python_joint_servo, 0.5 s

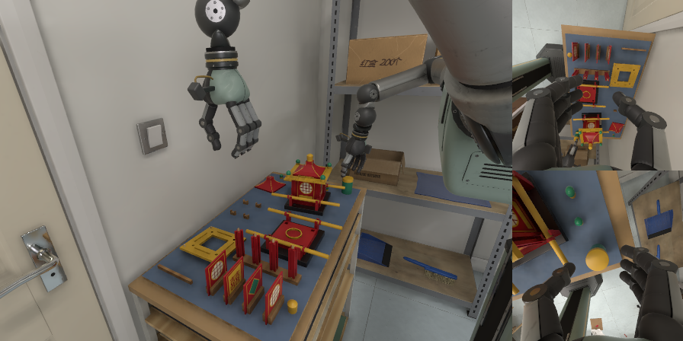R joints 110 83 -126 131 -71 -17 -119, 385 -392 114, 17 -4 -98, -26 -96 0, 69, tips 0 -44 145, 23 43 147, 0 43 147, -23 42 147. L joints 147 35 -134 104 -74 41 -32, 506 252 398, 0 0 -100, 100 0 0, 45, tips 0 32 145, 23 -30 147, 0 -30 147, -23 -30 147. Torso joints 790. Base. Camera 188 670 556, 48 -79 -39, -86 -51 -5
right.servo_j([1.919, 1.444, -2.193, 2.285, -1.238, -0.304, -2.084])
right.gripper.move(0.069)
right.move_thumb(0.000, -0.044, 0.145)
right.move_index(0.023, 0.043, 0.147)
right.move_middle(0.000, 0.043, 0.147)
right.move_ring(-0.023, 0.042, 0.147)
left.servo_j([2.569, 0.605, -2.332, 1.819, -1.297, 0.721, -0.564])
left.gripper.move(0.045)
left.move_thumb(0.000, 0.032, 0.145)
left.move_index(0.023, -0.030, 0.147)
left.move_middle(0.000, -0.030, 0.147)
left.move_ring(-0.023, -0.030, 0.147)
torso.move(0.790)
base.move(0.000, 0.000, 0.000)

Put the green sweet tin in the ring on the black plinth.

right.servo_j([1.895, 1.433, -2.201, 2.274, -1.210, -0.320, -2.090])
right.gripper.move(0.061)
right.move_thumb(0.000, -0.039, 0.145)
right.move_index(0.023, 0.038, 0.147)
right.move_middle(0.000, 0.038, 0.147)
right.move_ring(-0.023, 0.038, 0.147)
left.move_index(0.023, -0.031, 0.147)
left.move_middle(0.000, -0.031, 0.147)
left.move_ring(-0.023, -0.031, 0.147)
